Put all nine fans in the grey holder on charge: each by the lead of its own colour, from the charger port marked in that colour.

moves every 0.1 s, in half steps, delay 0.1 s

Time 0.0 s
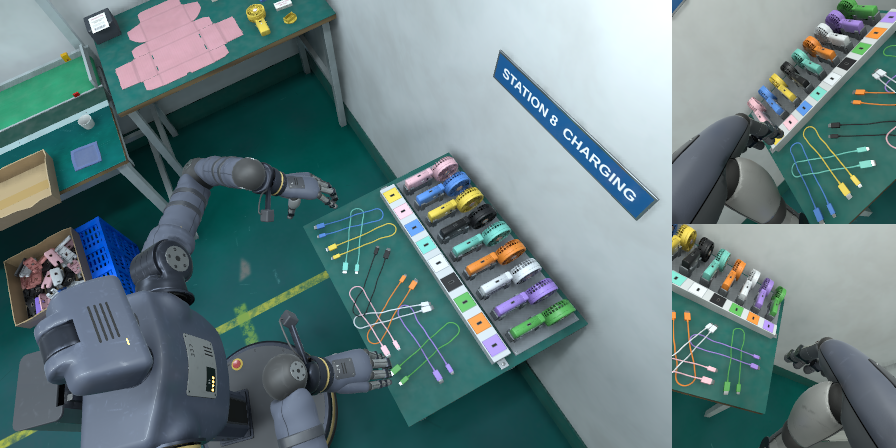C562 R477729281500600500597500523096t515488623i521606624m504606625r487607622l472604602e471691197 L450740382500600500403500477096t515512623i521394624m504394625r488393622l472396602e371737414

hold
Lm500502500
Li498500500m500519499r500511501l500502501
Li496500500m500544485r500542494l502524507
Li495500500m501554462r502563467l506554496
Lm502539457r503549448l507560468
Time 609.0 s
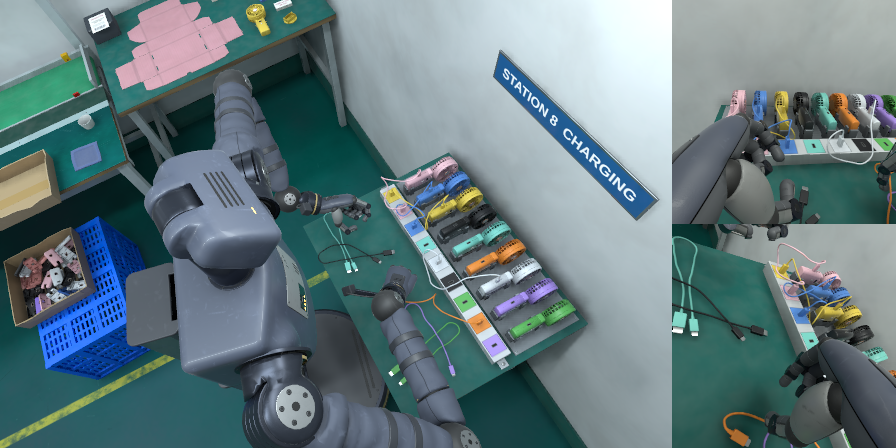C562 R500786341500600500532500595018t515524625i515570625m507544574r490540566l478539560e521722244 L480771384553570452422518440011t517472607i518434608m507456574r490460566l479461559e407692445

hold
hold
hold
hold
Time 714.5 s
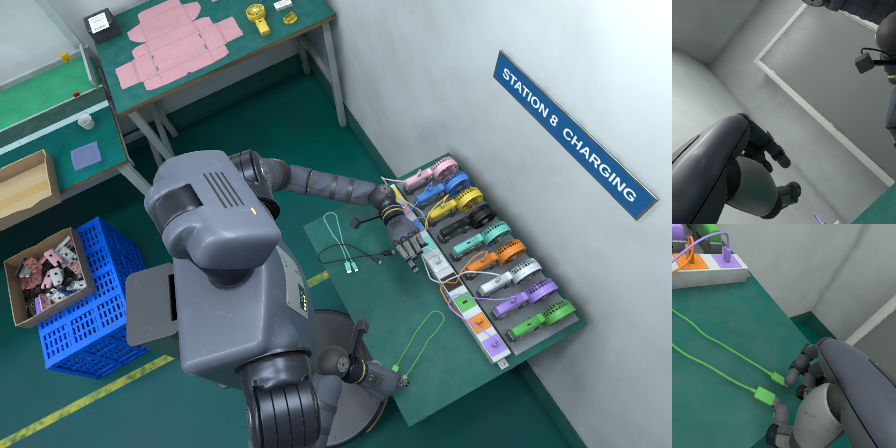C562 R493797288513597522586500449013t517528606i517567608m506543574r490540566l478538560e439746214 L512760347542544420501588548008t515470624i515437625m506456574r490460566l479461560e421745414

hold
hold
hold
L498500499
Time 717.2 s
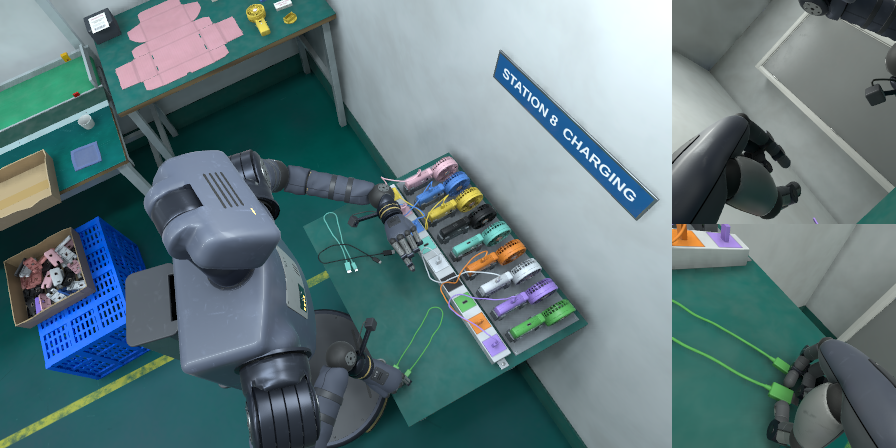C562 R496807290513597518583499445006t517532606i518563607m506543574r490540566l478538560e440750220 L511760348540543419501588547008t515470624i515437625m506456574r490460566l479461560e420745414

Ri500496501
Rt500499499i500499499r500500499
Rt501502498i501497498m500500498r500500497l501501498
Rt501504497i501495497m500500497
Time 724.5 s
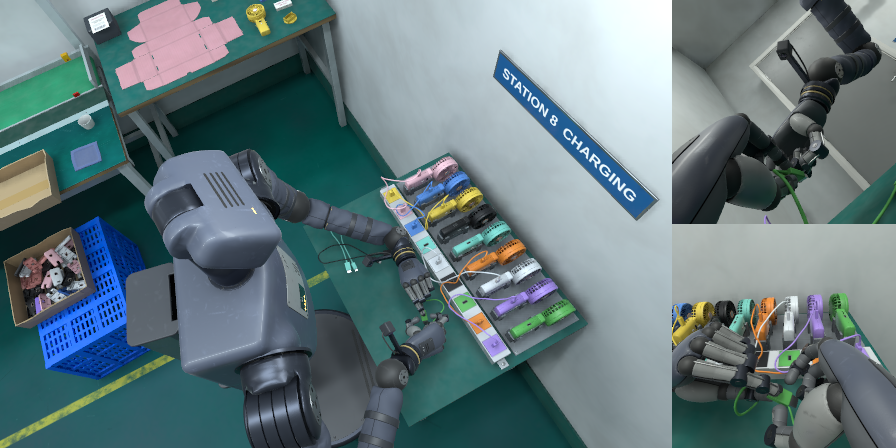C562 R518782320496574568598489518014t518527606i517567608m506543573r490541562l478540557e471740207 L516779324534538414503591541000t515461624i516444625m506454563r490457556l478458551e434755394

R508488464m500500501r500500502
R510484454r500500502l501500501e507462462 L500498500
R512484446e506452455 L503490508504500502500
R512482440l500499501e502446453 L508482518511498505500
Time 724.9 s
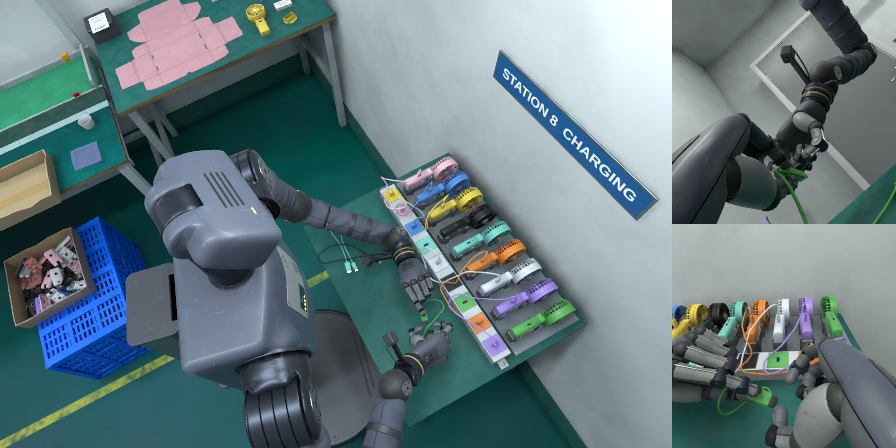C562 R519780313496574567598489518014t517527606i517568608m506544574r490541565l478540559e472735201 L516779324534538414503591541000t515461624i516444625m506454563r490457556l478458551e434755394

R511482442e499446456 L516482518520494508500
R509484452e500454463 L522486514528490512500
R507490473 L527486509530488512500
R504496491 L527488507531488513500e520470552
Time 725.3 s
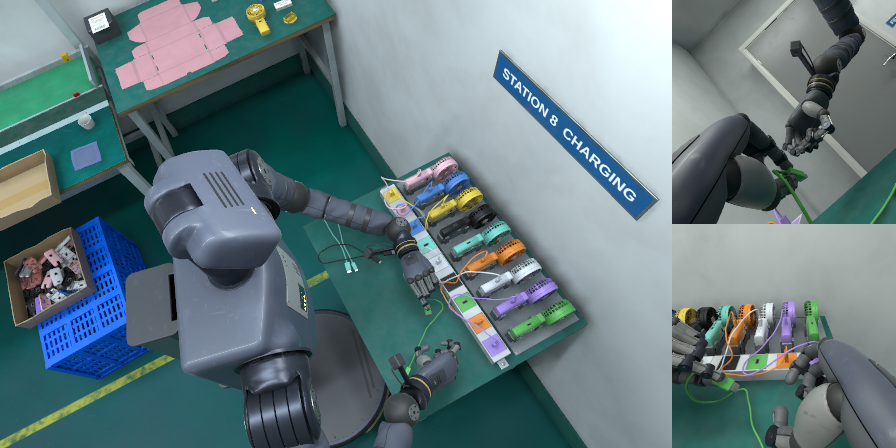C562 R522776301496574568598489518014t517527606i517568608m506544574r490541566l478539560e472723191 L520776327535552422495584554000t515461624i516444625m506454563r490457556l478458551e433752401

L528492505532490511500e530464554
L528494505532490511500
L530494502531490513500
L530494502531490513500
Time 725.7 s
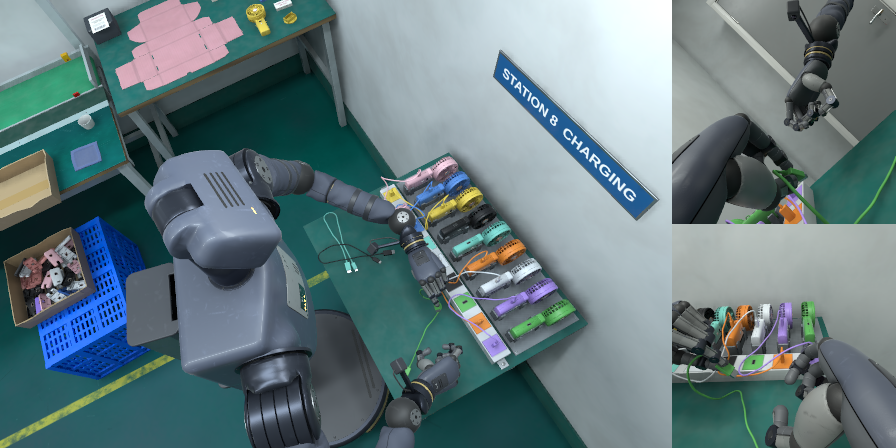C562 R522775300496574568598489518014t517527606i517568608m506544574r490541566l478539560e472722190 L526775329535572440483568572000t515461624i516444625m506454563r490457556l478458551e439745412

L530496502530488512500
L530496502530488512500
L530498500531490513500
L530500500531490513500
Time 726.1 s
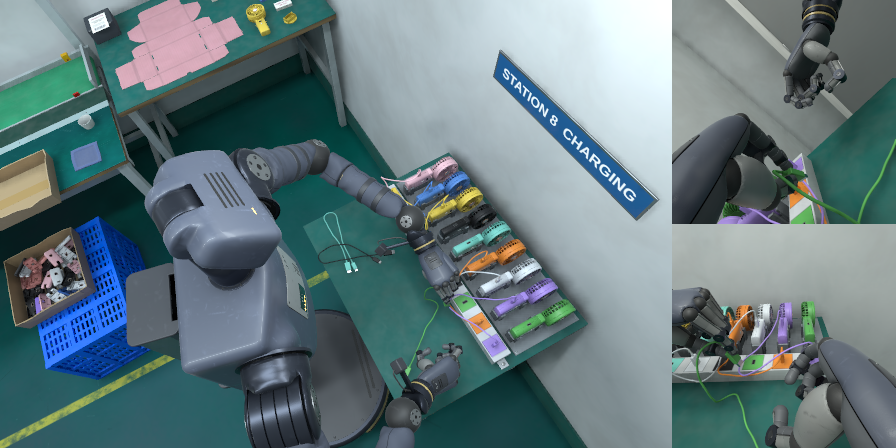C562 R522775300496574568598489518014t517527606i517568608m506544574r490541566l478539560e472722191 L532775331531587462471547583000t515461624i516444625m506454563r490457556l478458551e453734420

L532504501531490513500
L534506501531488513500e551488476
L534510501531488513500
L533514503532490511500
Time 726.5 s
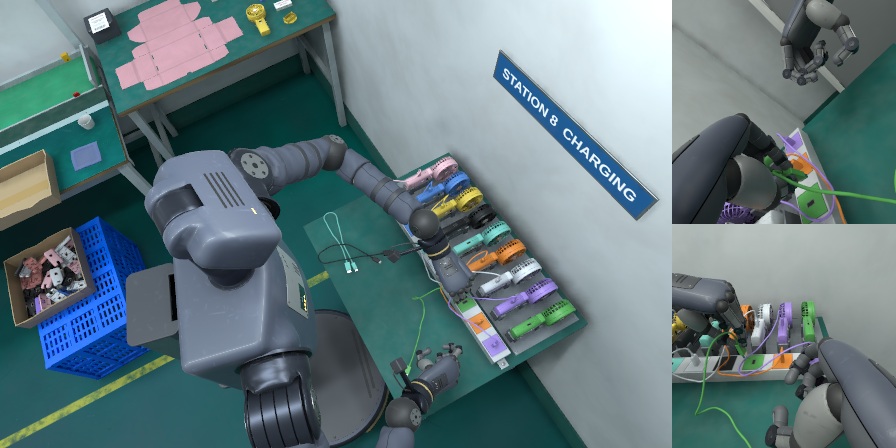C562 R522775300496574568598489518014t517527606i517568608m506544574r490541566l478539560e472722191 L539776332524596486461523589000t515461624i516444625m506454563r490457556l478458551e465729417

L533520505525492508500
L528522505515494506500
L516516502507496503500
hold
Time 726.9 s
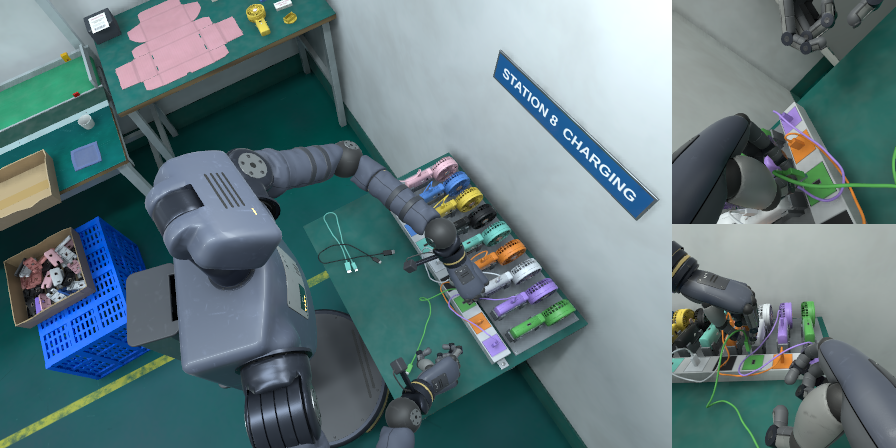C562 R523775300496574568598489518014t517527606i517568608m506544574r490541566l478539560e472722191 L546781333517598505454504589000t515461624i516444625m506454563r490457556l478458551e474728410

hold
R498500499
hold
hold
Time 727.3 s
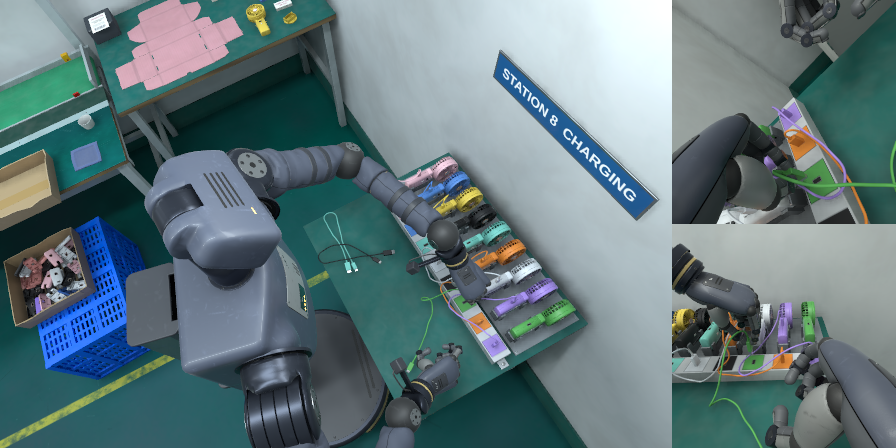C562 R522775300496574568598489518014t517527606i517568608m506544574r490541566l478539560e472722190 L547781333517598506454503589000t515461624i516444625m506454563r490457556l478458551e474728410

hold
L499502502
L497514503496498500500
L497526503494494500500
L497528503494494500500
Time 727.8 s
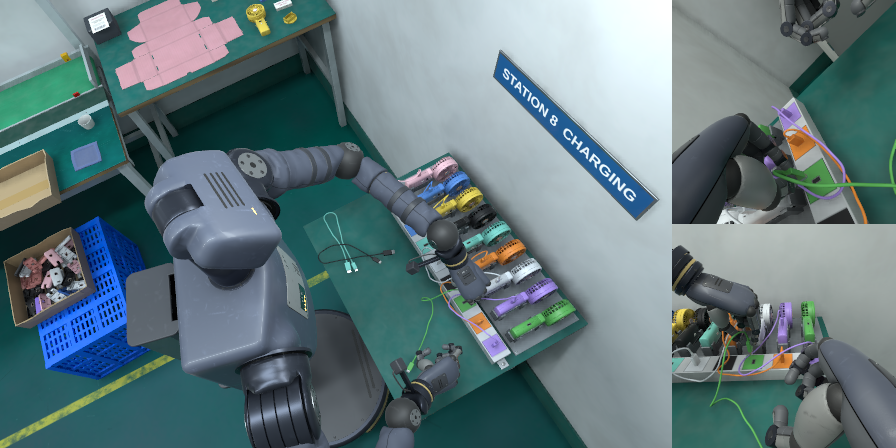C562 R522775299496574568598489518014t517527606i517568608m506544574r490541566l478539560e472722190 L546783334517598505453504588000t515461624i516444625m506454563r490457556l478458551e473729410

L497522501496496498500
hold
L500502500
hold
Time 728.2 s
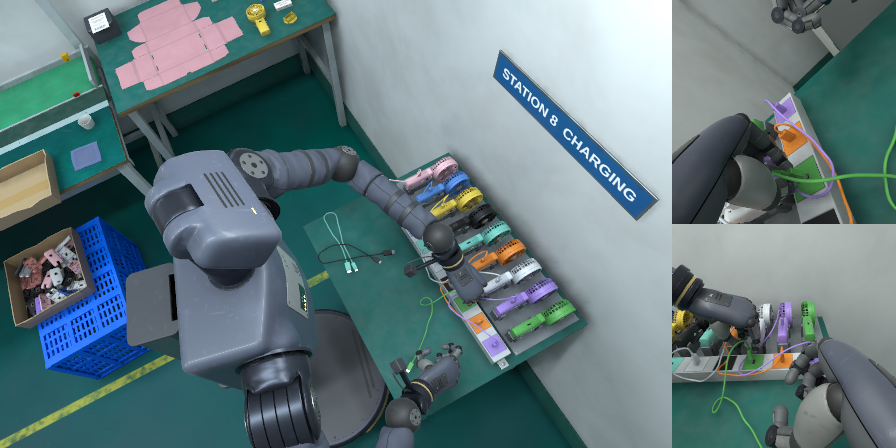C562 R522775300496574568598489518014t517527606i517568608m506544574r490541566l478539560e472722190 L546787334518598502450507586000t515461624i516444625m506454563r490457556l478458551e471732409

hold
L500502500
L503504499
L504508500
L504510500
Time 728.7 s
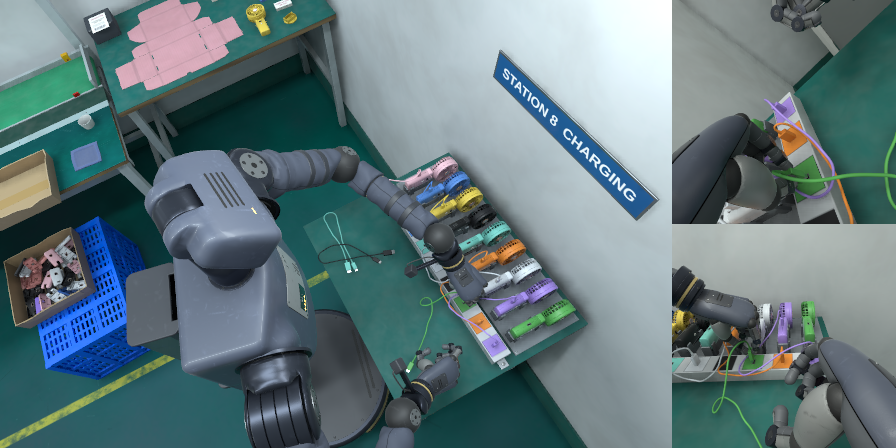C562 R522775300496574568598489518014t517527606i517568608m506544574r490541566l478539560e472722190 L546788334518598502450507587000t515461624i516444625m506454563r490457556l478458551e471732409

L500510500
L497512501
L497510503
hold
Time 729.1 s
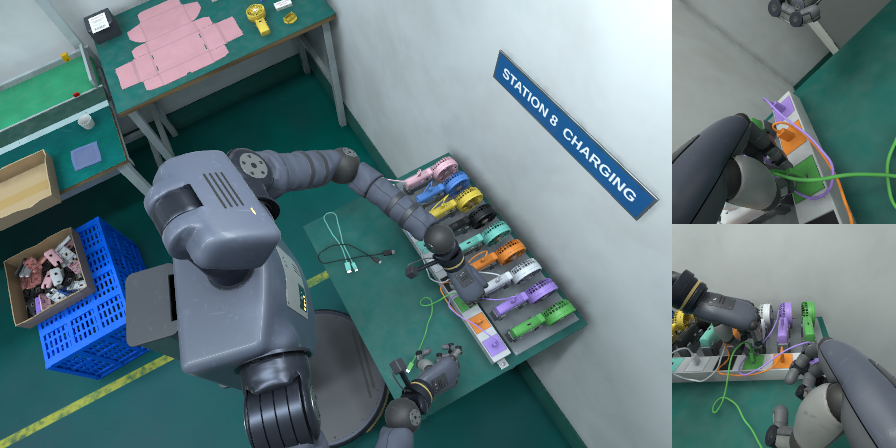C562 R522775300496574568598489518014t517527606i517568608m506544574r490541566l478539560e472722190 L547789334518598502450507587000t514461624i516443626m506454563r490457556l478458551e471732408

hold
hold
L498508504499494502500t504479492i504522490m500501501r500500501
L498508504499490502500t506469484i507532482
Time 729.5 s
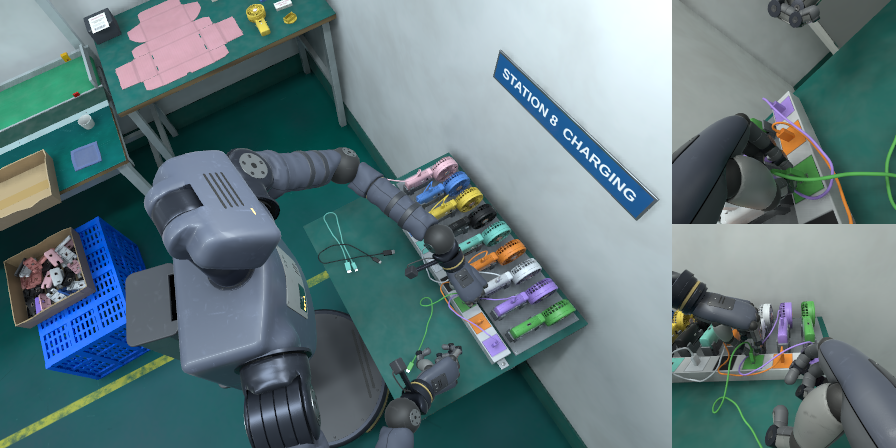C562 R522775299496574568598489518014t517527606i517568608m506544574r490541566l478539560e472722190 L547789334518598502450507586000t514461624i516443625m506455563r490457556l478458551e471732409

L498512504502488501500t506468484i507533482
L498514504502490501500i506533481m500500499
L496516505501494503500r500500499
L497520507
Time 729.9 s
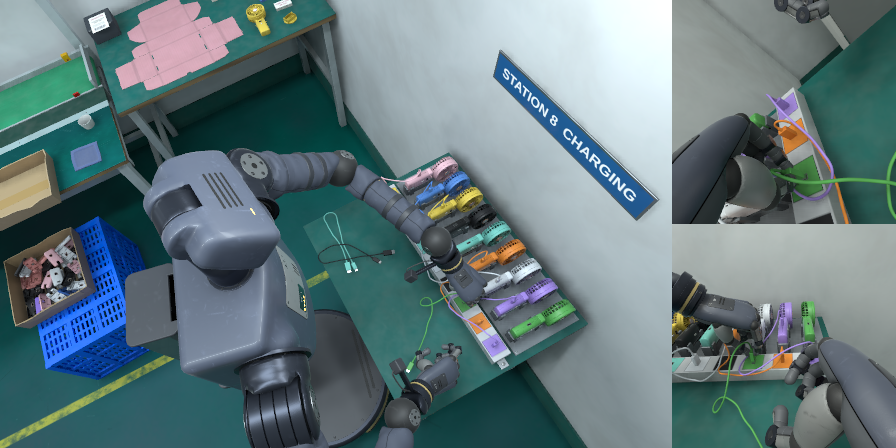C562 R522775299496574568598489518014t517527606i517568608m506544574r490541566l478539560e472722190 L547789334518598503444508582000t514460623i516444625m507455563r490457557l478458551e469734408

L497522507
L497522507
L496526509
L496528509
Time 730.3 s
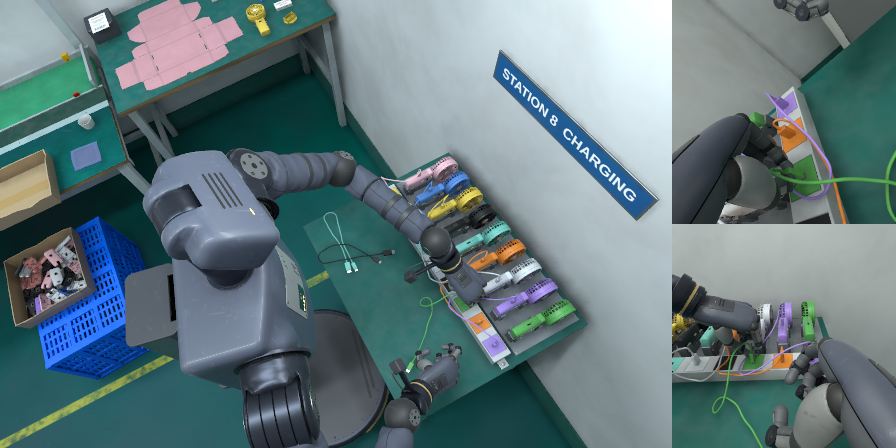C562 R522775299496574568598489518014t517527606i517568608m506544574r490541566l478539560e472722190 L547790334518598503443508582000t513459623i516444625m507455563r490457556l478458551e469734408

hold
hold
hold
R493510497499508491500t500501499i500499499 L500508504t506472486i506530484m500500501r500500501
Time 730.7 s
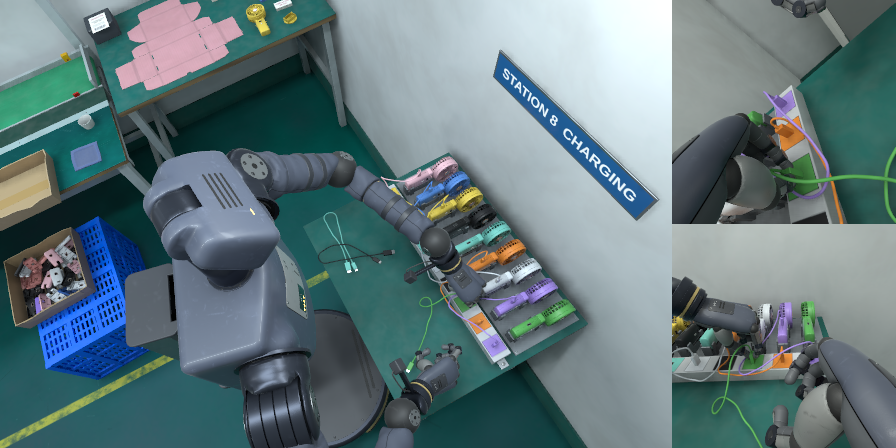C562 R522775299496574568598489518014t517527606i517568608m506544574r490541566l478539560e472722190 L546791334518598503443508582000t513459623i516444625m507455563r490457556l478458551e469735408

R483518493499514482500t501504499i501496499m500500499r500500499l501500499 L503500499t504486494i503516493m500502503r500502503l501502503
R477518493498518478500t500501500i500499500m500500501r500499500l501500500 L503498499t502503500i500499499m500500506r500503506l501502506
R479514493498520478500t500503499i500497499m500500499r500500499l501500499 Lt501509501i498493500m500501506r500501505l501502507
R478514491500524480500t500501501i500499501m500500501r500500501l500500501 L500494500t501509501i498492501m500500506r500500503
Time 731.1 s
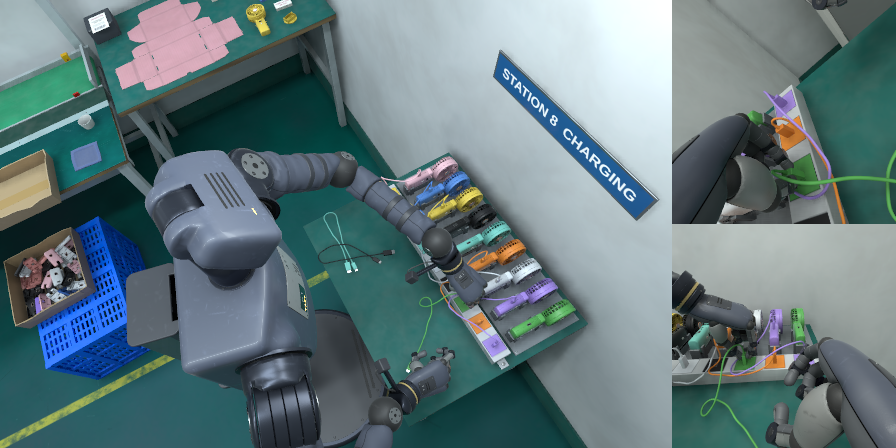C562 R519779298513573567597476508011t517529606i518565607m506544574r490540565l479539559e458729193 L547791334517599504443507582000t515463624i517442625m507456568r490460561l479460556e469734407

R478514491498526484500t500501500i500498500m500500499l500501500 L500486500t500508501i498494501m500499504r500500502l500501503
R478516491496526488500t500498501i500500501m500500501l500500501 L500476500t500503500i499498500m500500502r500500502
R478514491494528493500t500499500e415520553 L500472500t500500499m500500502r500500502
R479512493492528499500 L500464500t500499500i500501500r500500502
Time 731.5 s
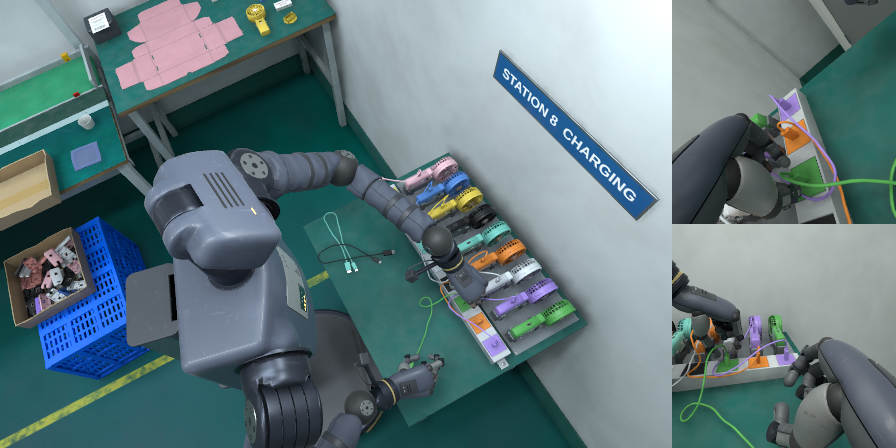C562 R515782295533572561594466490010t517529606i518564608m506543574r490540566l479539560e434737203 L547787334517599504443507582010t515471624i515436626m507456573r490459564l478461559e470734408

R481510494491526505500 L499456502
R483510493489524511500 L497442503
R485512494487522516500 L490434502498500499500
R486510496486520518500 L483430504492506499500
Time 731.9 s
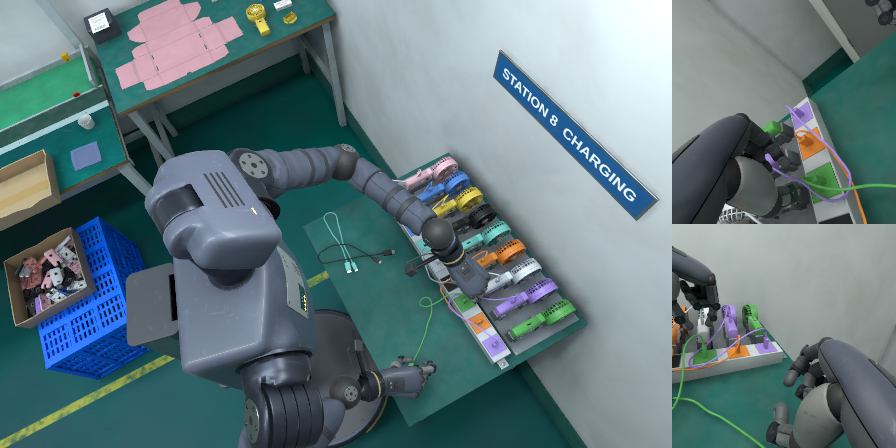C562 R511784293540578548592469474010t517529606i518564608m506543574r490540566l479539560e423739212 L546776334517598503443507582008t515470625i515437626m507456574r490459565l478461560e471731410

R488508497486518518500 L477434508485514500500
R488508497485516520500 L474448511478520500500
R488508497484514522500 L474466511475522498500
R491508496484514522500e504520536 L475476509473522497500
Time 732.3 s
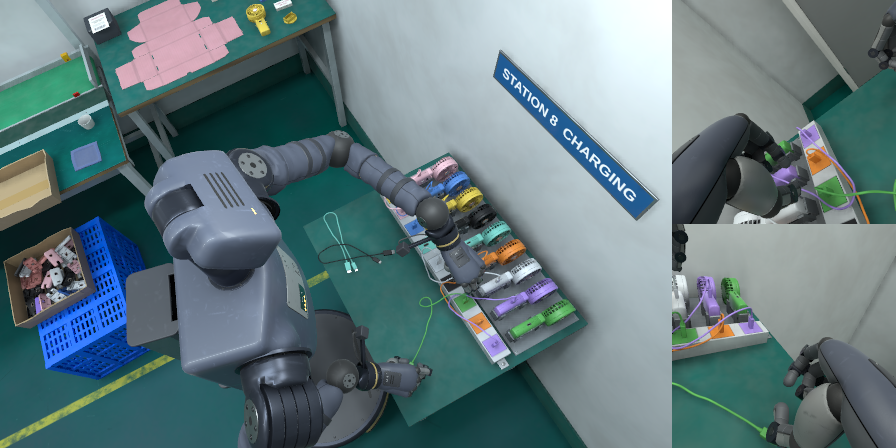C562 R508787292533588534591479464010t517529606i518564608m506543574r490540566l479539560e420743219 L541763335518598489453518586008t515470625i515437626m507456574r490459565l478461560e469726418

R493510497483514521500e507522540 L475484507474522500500
R493510497483512521500 L475488507474522500500
R493510497483512521500 L475488509472522499500
R493512497483512521500 L475488509473524497500
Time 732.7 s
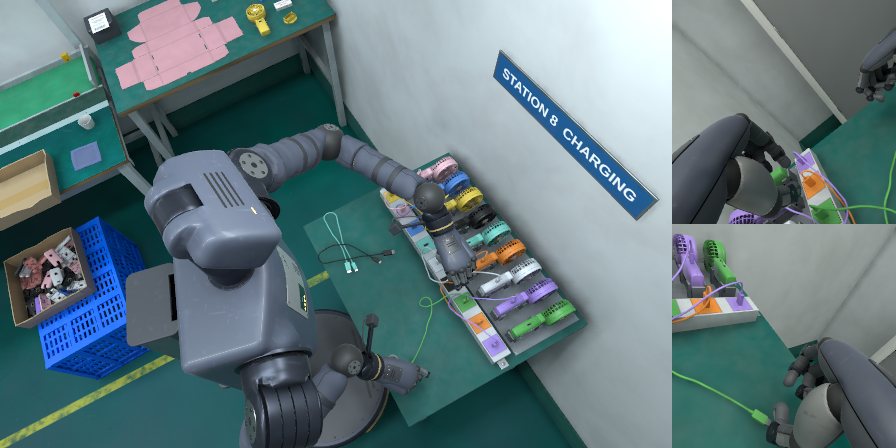C562 R506789290521596519590489457010t517529606i518564608m506543574r490540566l479539560e421747228 L535759336515593467468536587008t515470625i515437626m507456574r490459565l478461560e462725423

R492512499483512521500e525524539 L472490510475524498500
R494514498483512521500e541526526 L471488507475522498500
R494518498483510521500e548522520 L473484508475522498500
R494526498487506516500e542516509 L471476507475522498500
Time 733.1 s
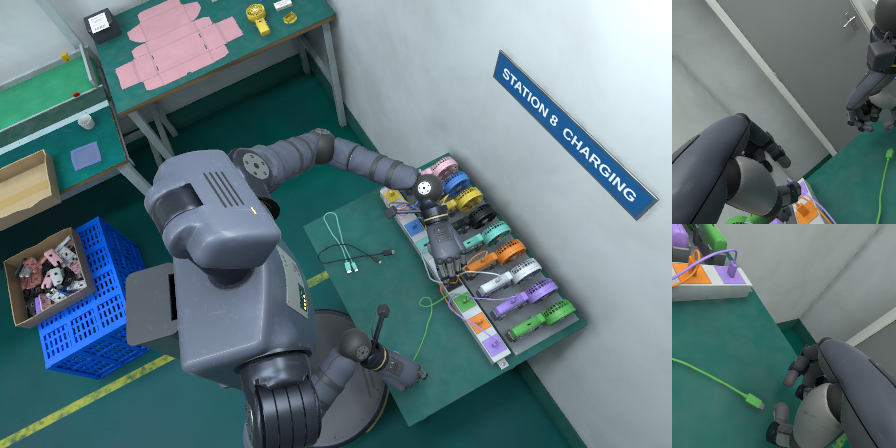C562 R504792289507600505587497450010t517529606i518564608m506543574r490540566l479539560e426753236 L529756337510584447483554583008t515470625i515437626m507456574r490459566l478461560e456729423

R494532498491504511500e524508504 L471472507478518500500
R497522497 L481482505487512499500
hold
L500500500
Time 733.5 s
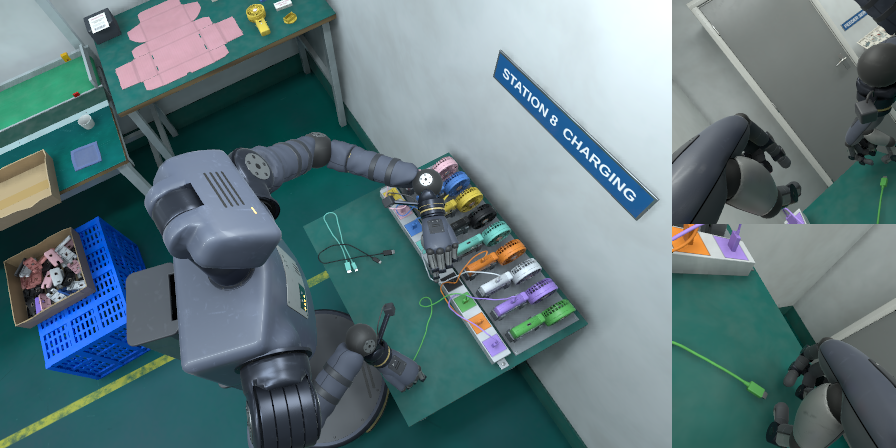C562 R503797289500600499585500448010t517529606i518564608m506543574r490540566l479539560e432755238 L524751338504577436493564576008t515470625i515437626m507456574r490459565l478461560e453731422

hold
R500500500
hold
R503510503500502500500
R511526509500504500500e516506509
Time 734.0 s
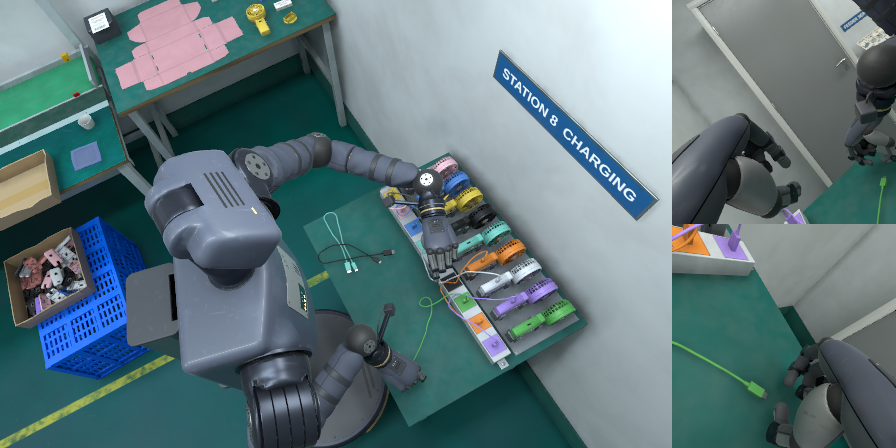C562 R503797289500600499586500448010t517529606i518564608m506543574r490540566l479539560e432755238 L524751338504577436493564577008t515470625i515437626m507456574r490459565l478461560e453732422

R517536511e534510501
R515536511500502500500e534508497
R508530506e520504500
R504524502
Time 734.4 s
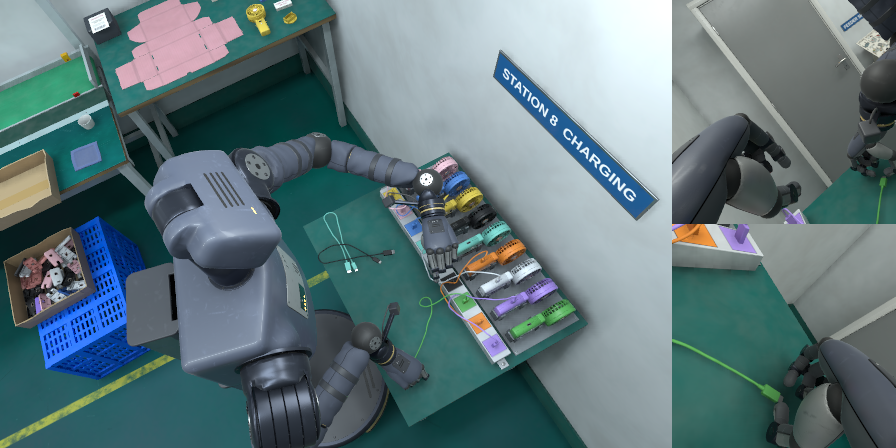C562 R506804291499600499584500446010t517529606i518564608m506543574r490540566l479539560e437756239 L524751338504577436493564577008t515470625i515437626m507456574r490459565l478461560e453732422

R502516501
hold
hold
hold
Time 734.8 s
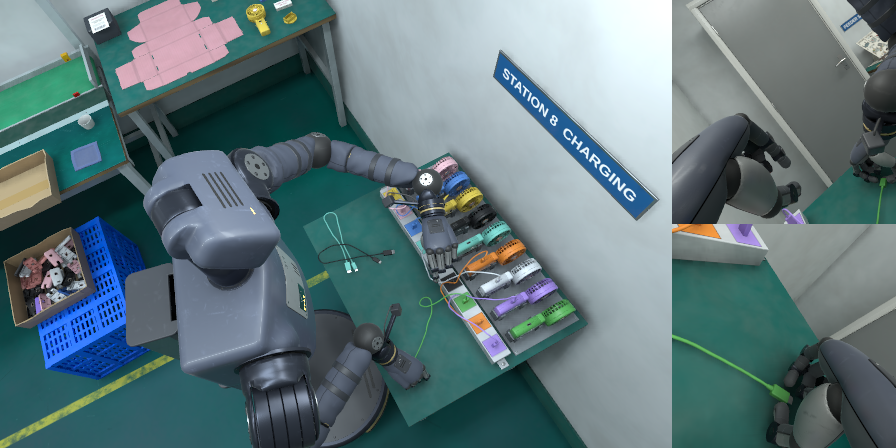C562 R506807291500600499584500446010t517529606i518564607m506543574r490540566l479539560e438756239 L524751338504577436493564577008t515470625i515437626m507456574r490459565l478461560e453732422

Rt500505500i500496501
hold
hold
Ri500496500
